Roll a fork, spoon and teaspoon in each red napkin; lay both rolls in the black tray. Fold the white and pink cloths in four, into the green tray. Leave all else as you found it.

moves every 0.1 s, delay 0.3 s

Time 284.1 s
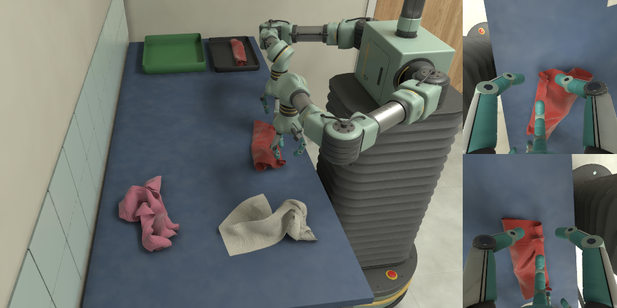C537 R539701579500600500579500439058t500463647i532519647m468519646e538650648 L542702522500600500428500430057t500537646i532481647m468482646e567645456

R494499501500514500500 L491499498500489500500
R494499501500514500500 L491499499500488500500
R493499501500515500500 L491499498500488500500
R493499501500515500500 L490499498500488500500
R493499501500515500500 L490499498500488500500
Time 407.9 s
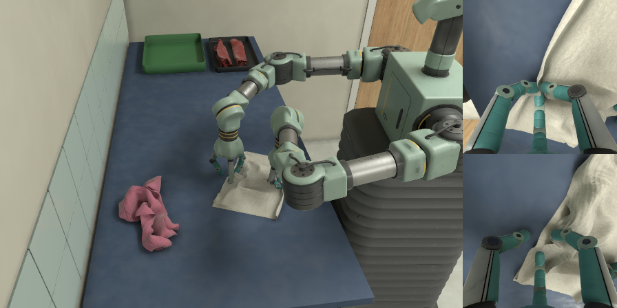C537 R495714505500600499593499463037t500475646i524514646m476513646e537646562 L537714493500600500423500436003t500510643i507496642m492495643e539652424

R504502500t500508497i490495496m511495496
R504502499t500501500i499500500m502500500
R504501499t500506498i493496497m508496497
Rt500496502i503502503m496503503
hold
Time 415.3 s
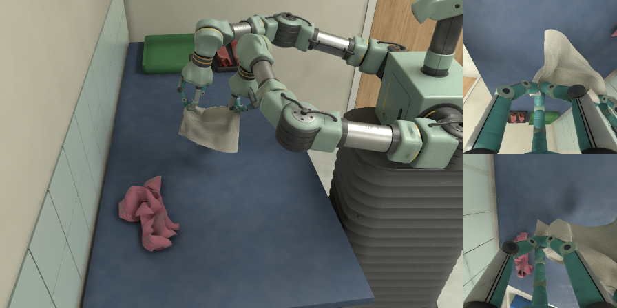C537 R463663531469595502592531476000t500494647i505503647m490506646e541616568 L502663526484593532431513429002t500510643i507496642m492495642e537626444

R486497513501498506500 L486498515505498502500m518511488
R487497512501498505500 L487497513504498502500
R489497511501499504500 L488498512504499502500
R490498510501499504500 L489497511504499502500m518511487
R491498509501499504500 L491498510504499501500
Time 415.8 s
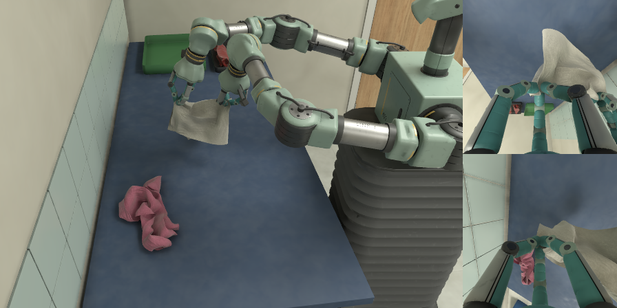C537 R454662539460592502590540480000t500494647i505503647m490506646e541618569 L494662534480590539433517427002t500510643i507496642m492495642e537629451

R491498509501499504500 L492498509503499501500
R492498508501499503500 L492498508503499501500
R493498506501499503500 L493498508503499502500
R497498503 L496498504
R500498501 L499498501
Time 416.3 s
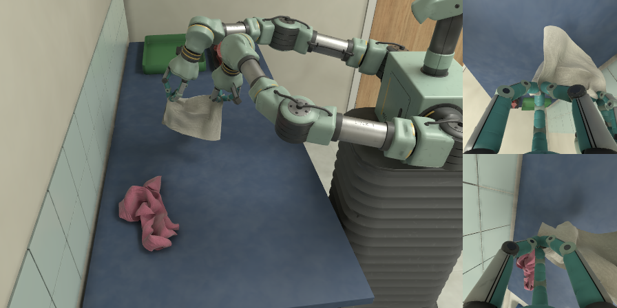C537 R448662544455589503588545482000t500494647i505503647m490506646e540619568 L488662540478588543434519427002t500510643i507496642m492495643e538630457

L501498499
hold
hold
hold
hold
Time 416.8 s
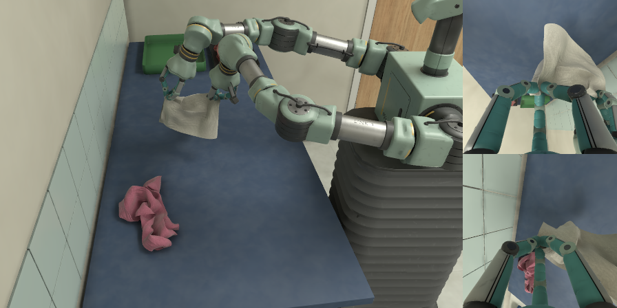C537 R446662546453588503587547483000t500494647i505503647m490506646e540620568 L486662542477586545434520427002t500510643i507496642m492495643e538630459

R504498498 L502498498
hold
hold
hold
hold
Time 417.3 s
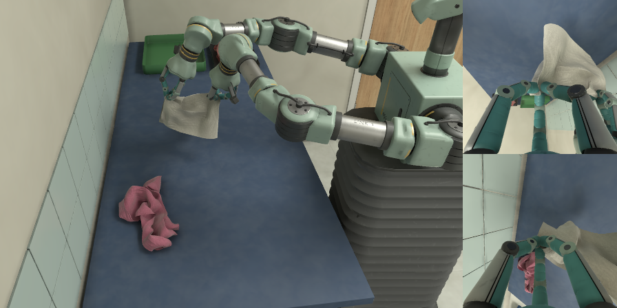C537 R446662545453588503587547483000t500494647i505503647m490506646e540620568 L486662542477586545434520427002t500510643i507496642m492495643e538630459

hold
hold
hold
hold
hold
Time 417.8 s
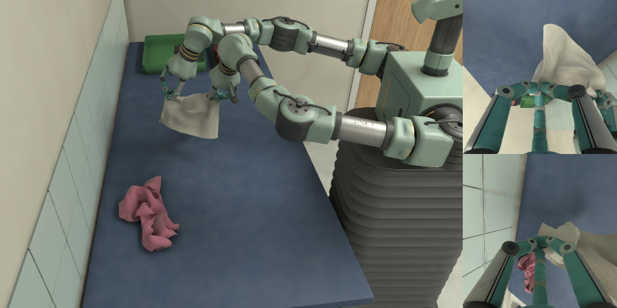C537 R446662545453588503587547483000t500494647i505503647m490506646e540620568 L486662542477586545434520427002t500510643i507496642m492495643e538630459

hold
hold
hold
B500499500
B500496500
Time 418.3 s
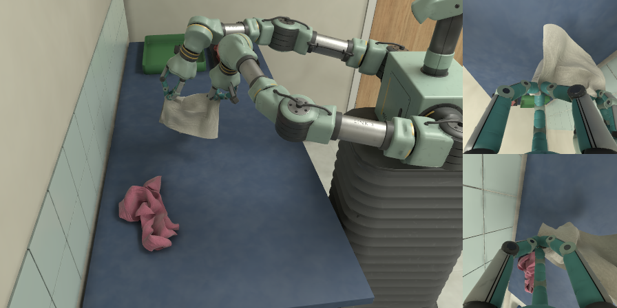C537 R446662545453588503587547483000t500494647i505503647m490506646e540620568 L486662542477586545434520427002t500510643i507496642m492495643e538630459

B501491501
B502486501
B502482502
B502478502
B502473502
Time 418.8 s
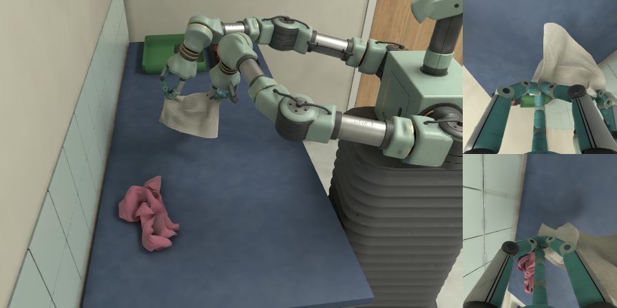C537 R446661547453588503587547484000t500494647i505503647m490506646e540620570 L486661543476586545434520427002t500510643i507496642m492495643e538630460

B503469502
B504465503
B504462503
B504458503
B504454503
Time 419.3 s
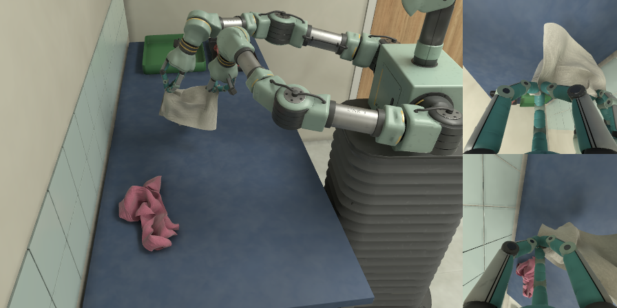C537 R445661560453588503587547484000t500494647i505503647m490506646e538620582 L484661556476586545435520427002t500510643i507496642m492495643e537630473

B505451504
B505448504
B505445504
B506442505
B506440505
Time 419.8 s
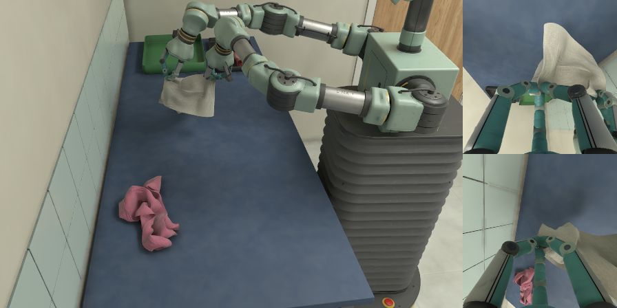C537 R441661584453588502587547486000t500494647i505503647m490506646e534620610 L481661582475586544436520426002t500510643i507496642m492495643e534630500

B506438505
B507436505
B507435505
B507433505
B507432505
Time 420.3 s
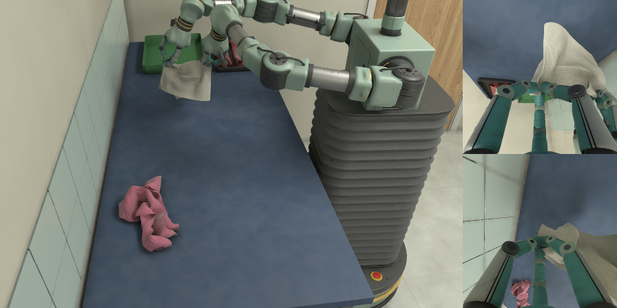C537 R437662610453588501587547487000t500494647i505503647m490506646e530620634 L476662608475586544437520425002t500510643i507496642m492495643e532630525

B507431506
B506431506
B507430505
B507431505
B507431505
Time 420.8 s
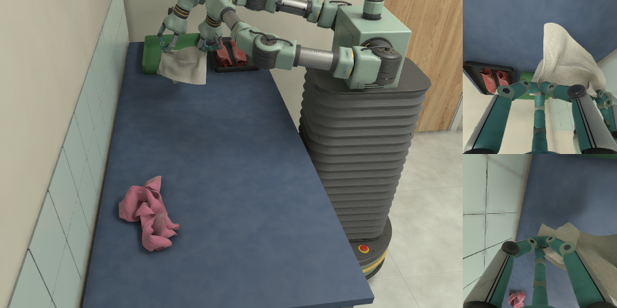C537 R430662643453588500588547489000t500494647i505503647m490506646e523620668 L470662642474586543439520423002t500510643i507496642m492495643e527630559

B507432506
B507432506
B507434505
B506436505
B506437505
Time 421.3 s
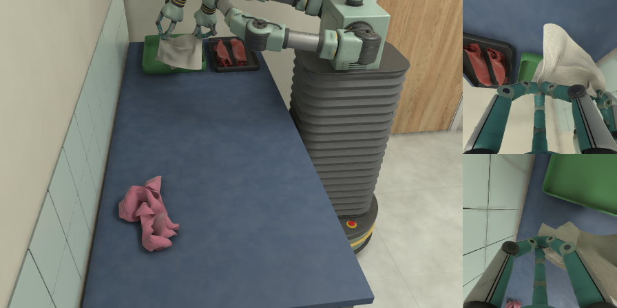C537 R424662676453588499588547491000t500494647i505503647m490506646e516620703 L463662676473586543441520422002t500510643i507496642m492495643e522630594

B506439505
B506442504
B505445504
B505447504
B505450504
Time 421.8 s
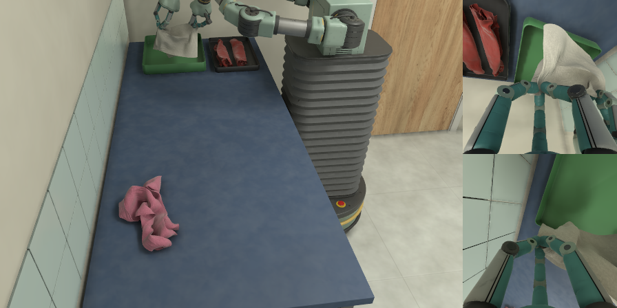C537 R417661707453588498588547492000t500494647i505503647m490506646e508620736 L457661707472586542442520421002t500510643i507496642m492495643e517630627

B505453504
B504457504
B504460503
B504464502
B503468502
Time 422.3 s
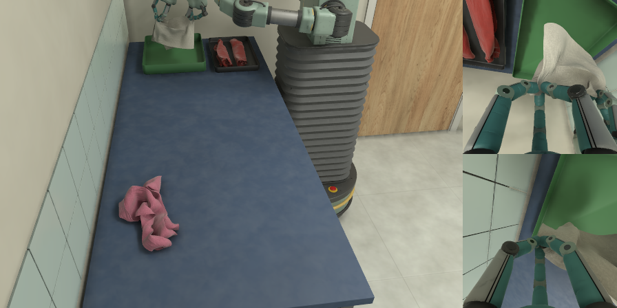C537 R411662731453588498588547494000t500494647i505503647m490506646e502620762 L451662732471586542443520420002t500510643i507496642m492495643e512630653

B503473503
B502477502
B502481501
B501485501
B501490501
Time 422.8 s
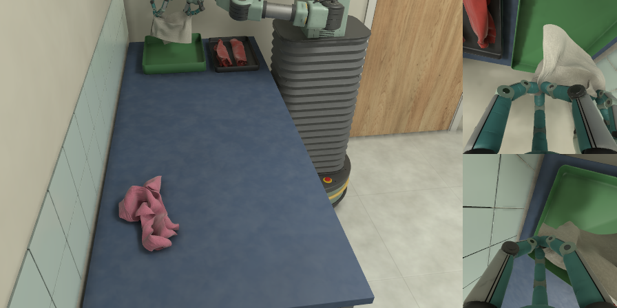C537 R407662746453588497588547494000t500494647i505503647m490506646e497620779 L447662748471586541444520420002t500510643i507496642m492495643e509630670

B501494501
hold
hold
hold
hold
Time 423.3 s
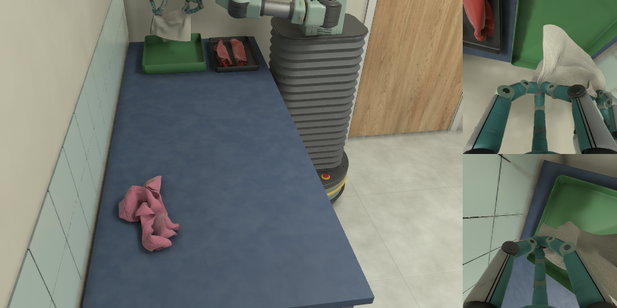C537 R405661752453588497588547495000t500494647i505503647m490506646e495620786 L445661753471586541444520419002t500510643i507496642m492495643e507630677

hold
hold
hold
hold
hold
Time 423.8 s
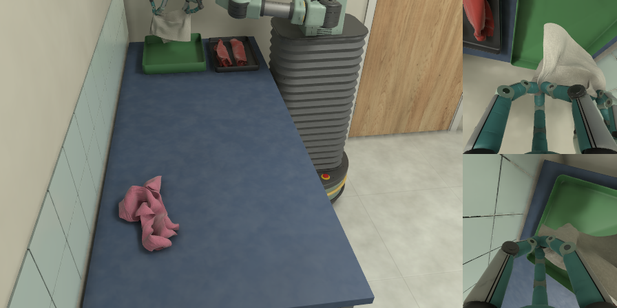C537 R405661751453588497588547495000t500494647i505503647m490506646e495620786 L445661753471586541444520419002t500510643i507496642m492495643e507630677

hold
hold
hold
hold
hold
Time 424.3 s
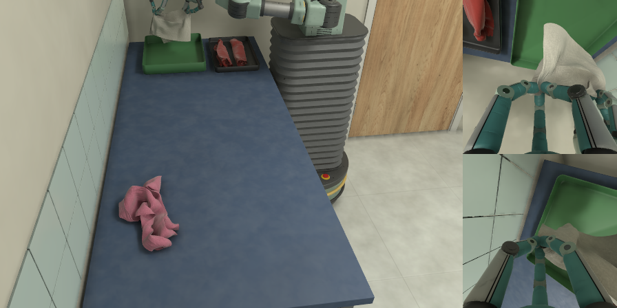C537 R405662751453588497588547495000t500494647i505503647m490506646e495620786 L445662753471586542444520419002t500510643i507496642m492495643e507630677

hold
hold
hold
hold
hold
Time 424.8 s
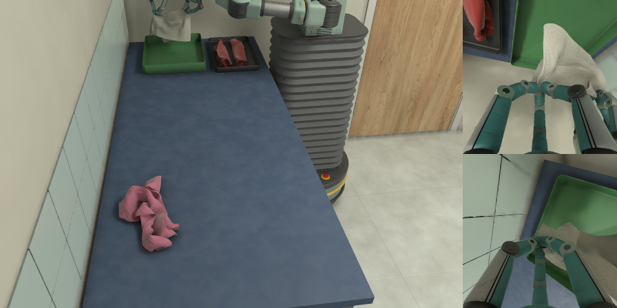C537 R405662751453588497588547495000t500494647i505503647m490506646e495620786 L445662753471586541444520419002t500510643i507496642m492495643e507630677

hold
hold
hold
hold
hold
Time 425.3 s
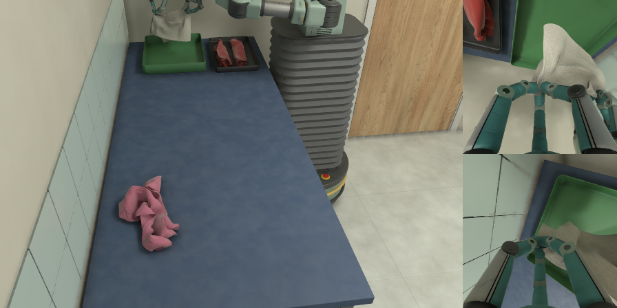C537 R405662751453588497588547495000t500494647i505503647m490506646e495620786 L445662753471586541444520419002t500510643i507496642m492495643e507630677

R502499506 L501499505501500501500
R501499513 L500499512502500502500
R499499520501500500500 L499499519504500502500
R499498523 L499498522504500503500
R498498526502500501500 L498499525505500503500
R498498529502501501500 L497499528506500504500
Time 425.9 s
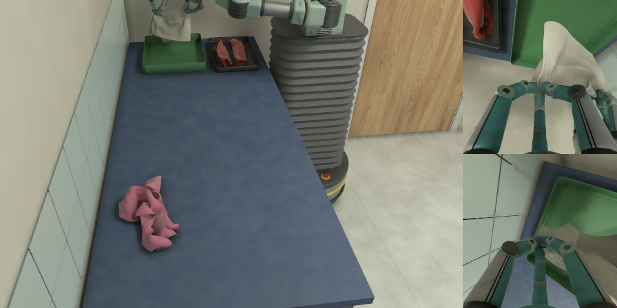C537 R405662754453588497588547495000t500494647i505503647m490506646e495620788 L445662756470585543444520420002t500510643i507496642m492495643e507631680

R497499532 L497500532506500504500
R497501534502501500500 L497501534506500504500
R497507534 L497507533506500505500
R498514530502500499500 L497514530506499505500
R498519522 L498519521505499504500
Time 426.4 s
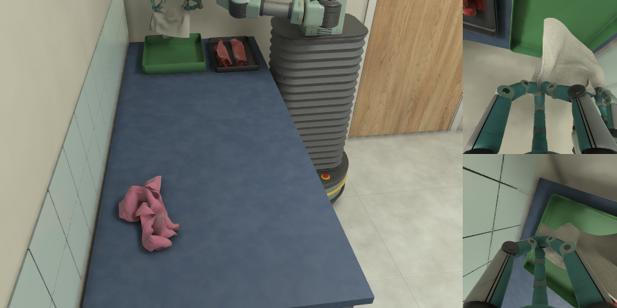C537 R403662766453588499588547495000t500494647i505503647m490506646e496620793 L443662767466580549443524422002t500510643i507496642m492495643e508633687

R500521512501500500500 L499521512504500502500
R501522502 L500521501502500500500
R502520495500500501500 L501520495501501499500
R503518491 L502518492500501498500
R503515492499500501500 L502515491
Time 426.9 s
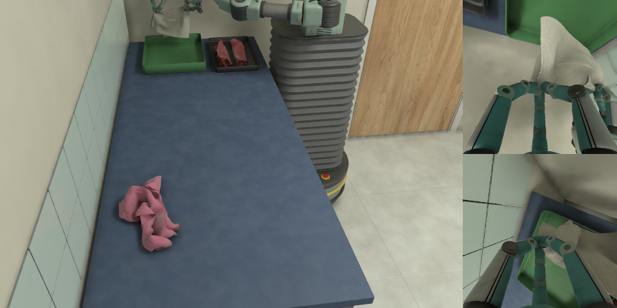C537 R401669779454589501589546496000t500494647i505503647m490506646e496624798 L441669780462574555442527423002t500510643i507496642m492495643e510640696

R503509495 L503509494499500499500
R503504497
L503499499
hold
hold
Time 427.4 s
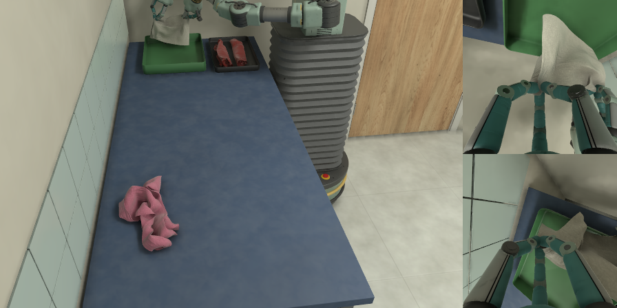C537 R401677776453588501588547496000t500494647i505503647m490506646e496629800 L440677778464575555442528424002t500510643i507496642m492495643e509645694

R503498499
hold
hold
hold
hold
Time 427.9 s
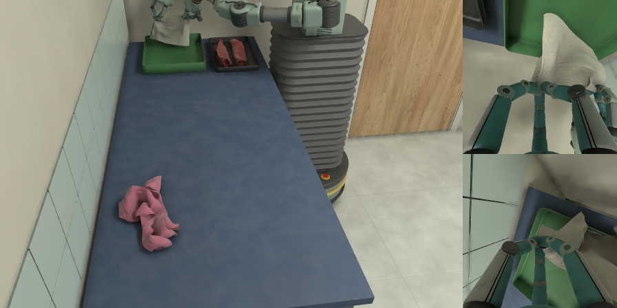C537 R401677776453588501588547496000t500494647i505503647m490506646e496630800 L441677778464575555442528424002t500510643i507496642m492495643e509645694

hold
hold
hold
hold
hold
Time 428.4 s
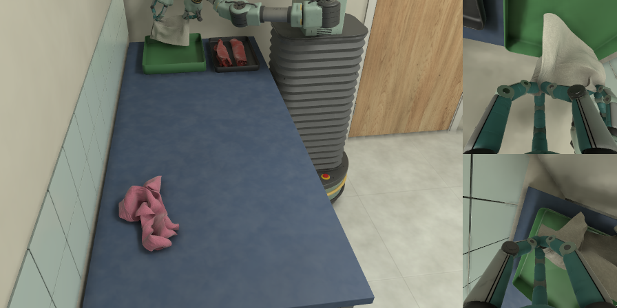C537 R401677776453588501588547496000t500494647i505503647m490506646e496630800 L441677778464575555442528424002t500510643i507496642m492495643e509645694

R502499503 L502499502
R502499507 L501500507501500500500
R502499511501499499500 L501500510
R502499512 L501500511501499500500
R502499513 L501499512501499500500
R502500512500500499500 L502499512
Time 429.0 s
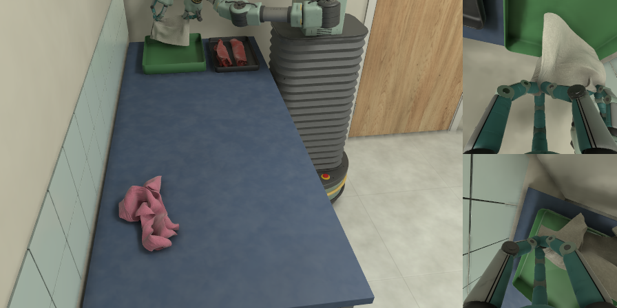C537 R401678777453588501588547496000t500494647i505503647m490506646e496630800 L441677779464575555442528424002t500510643i507496642m492495643e510645696

R502502511500500498500 L503501513501500500500e506490520
R502504508 L502502510e506488517
R502507501501499500500 L501506503501499500500e503493508
R503511496 L501509495e500502499
R503511489500500502500 L503511488
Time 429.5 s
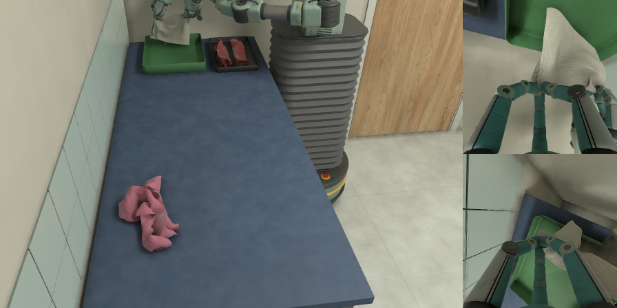C537 R400679784455589501589545497000t500494647i505503647m490506646e496630800 L440679786464575556442529424002t500510643i507496642m492495643e512642704

R504508485 L503510484500501499500
R504504480499501502500 L504506480
R505501477498501501500 L505502477499502499500
R506500475 L505500474499501498500
R505500475498500501500 L505500473498501498500
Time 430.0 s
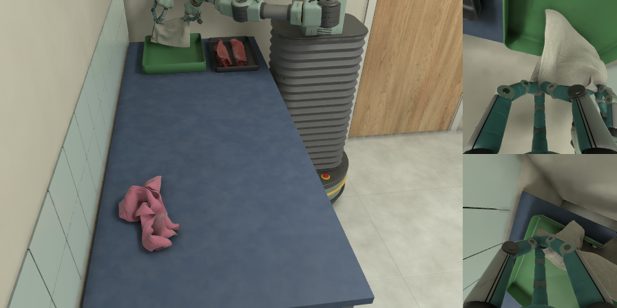C537 R400683782454589501589546497000t500494647i505503647m490506646e496633801 L440683784464574556443530424002t500510643i507496642m492495643e511643700

R505503474 L504502473498501497500
R505505474 L504504474497501497500
R505506474499500500500 L504505475497501496500
R505507475 L504507474497501496500
R504508476498499500500 L504508475497501496500
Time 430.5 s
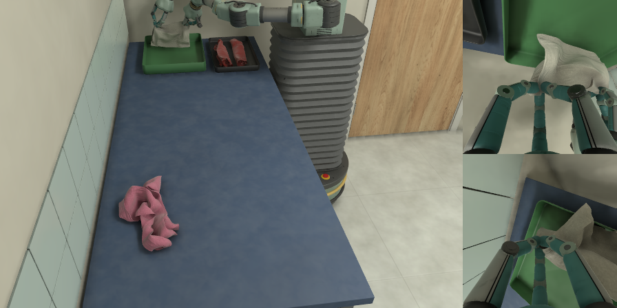C537 R401684771453588499588547495000t500494647i505503647m490506646e495634798 L441684773467577555442530424002t500510643i507496642m492495643e508644689

R504510478 L504510476497501496500
R504511479498500500500 L503510478497501496500
R505512480498500500500 L504511479498501496500
R504511481498500500500 L503511480498501496500
R504511482498499500500 L503512481498501496500
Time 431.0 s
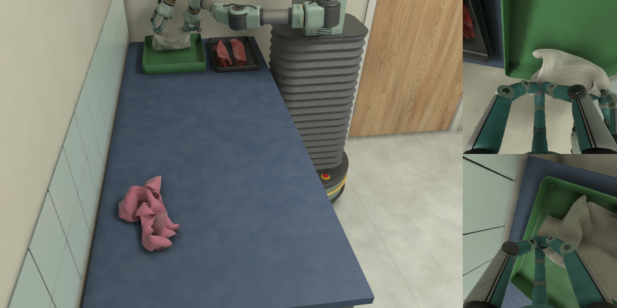C537 R402689758453588496588547495000t500494647i505503647m490506646e494637791 L442689761473581551443530423002t500510643i507496642m492495643e507645680

R504511483 L503511483498500496500
R504510485499499500500 L503511484499500496500
R504509485 L503510485499500497500
R504508487500499500500 L503509486499500497500
R504508487500499500500 L503509487499500497500
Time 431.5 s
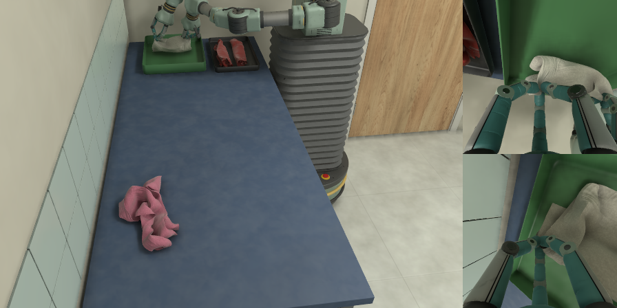C537 R403695751453588494588546494000t500494647i505503647m490506646e493640788 L443695753479584549444531423002t500510643i507496642m492495643e507647676

R504508488 L503508488500500497500
R504507489 L503508489
R504506491 L503507490500500498500
R504506491 L503506490
R504506492 L503505491500500499500
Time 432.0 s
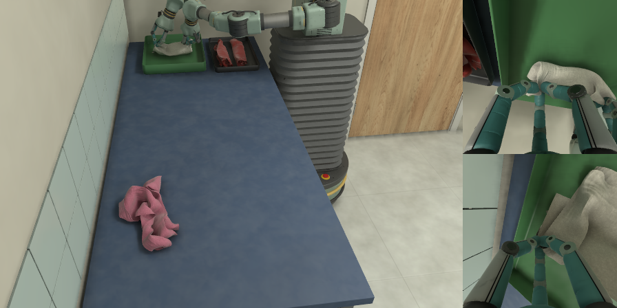C537 R403700745454588493589546495000t500494647i505503647m490506646e493643783 L443700747483586548446533423002t500510643i507496642m492495643e507649673

R504504494 L503503494
hold
hold
L502499499
hold
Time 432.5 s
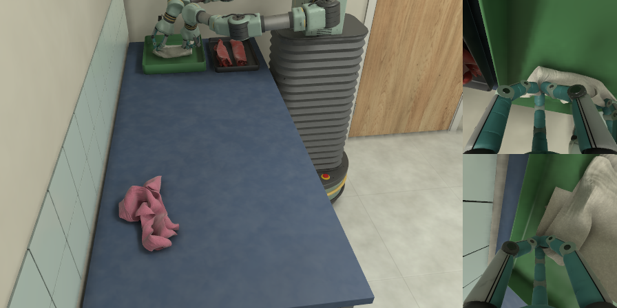C537 R404703741454588493589546495000t500494647i505503647m490506646e493645779 L444703743485586548446534423002t500510643i507496642m492495643e508651670

hold
hold
R503497500
R503497501
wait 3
B500501500
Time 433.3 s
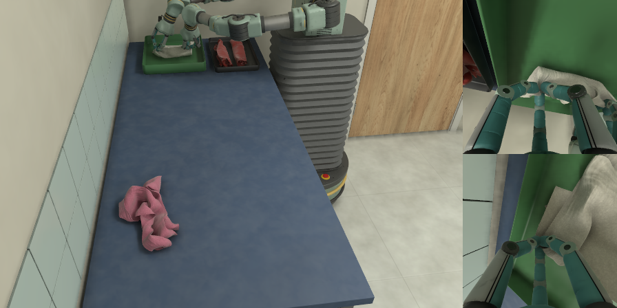C537 R404703741454588493589546495000t500494647i505503647m490506646e493645779 L444703743485586548446534423002t500510643i507496642m492495643e508651670

B500510500
B500524500
B500538500
B500545500
B500542500
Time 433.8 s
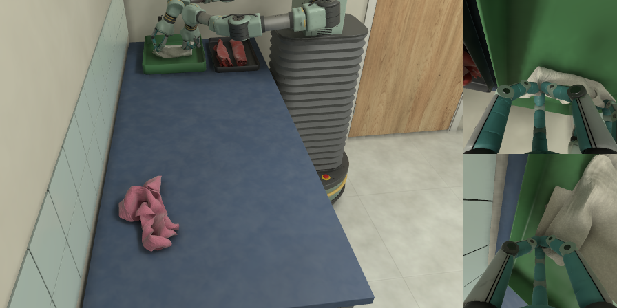C537 R404704740454588492589546495000t500494647i505503647m490506646e494645778 L444704742485587548446533423002t500510643i507496642m492495643e508651669

B501530500
R502500508499500500500 B501513500
hold
hold
hold
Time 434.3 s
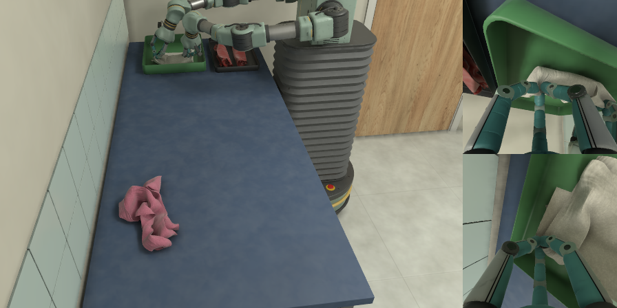C537 R407703716453588494588546496000t500494647i505503647m490506646e496645758 L447703718485586550446535423002t500510643i507496642m492495643e510652648

R504496494
hold
hold
hold
hold
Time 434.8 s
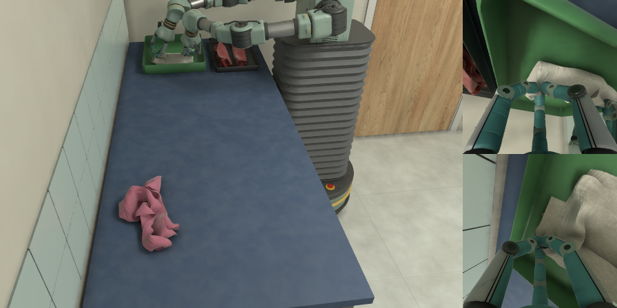C537 R406703720454588492589546495000t500494647i505503647m490506646e496645758 L446703722485586548446534423002t500510643i507496642m492495643e510651649

hold
hold
hold
R503500499 L502500498
R502502500501500500500 L501502499500500499500
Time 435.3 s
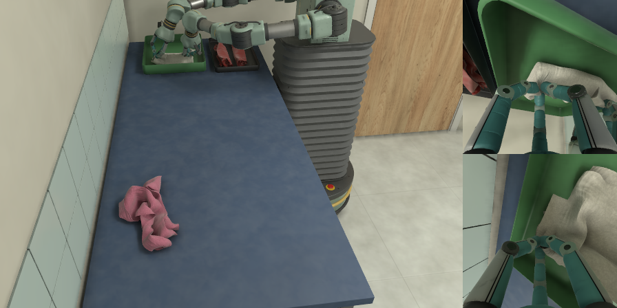C537 R406703720454588492589546495000t500494647i505503647m490506646e496645758 L446703722485586548446534423002t500510643i507496642m492495643e510651648

R502504500 L501504500500501498500
R501505500502501500500 L500505500501501497500
R501506500502501500500 L500507499501501497500
R501507500502501500500 L500507499501501497500
R502507499502500500500 L500507499500501497500
